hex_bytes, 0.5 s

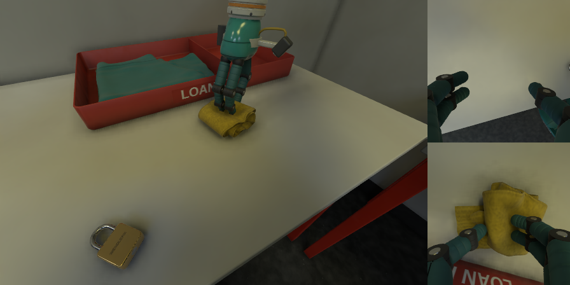R 41 201 325, -7 99 -10, -52 -12 -85, 31, tips 0 -25 146, 12 23 147, -12 23 147. L -371 58 20, -2 98 18, 99 -1 15, 78, tips 0 48 146, 12 -47 147, -12 -47 147. Base. Head -40 45. Camera 1046, 0 71 71, 100 0 0

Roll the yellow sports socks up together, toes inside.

7FD7B98089367FE802B038007DE80180082980180083380180080080080080080060D800800800800800800800800800800800800800800
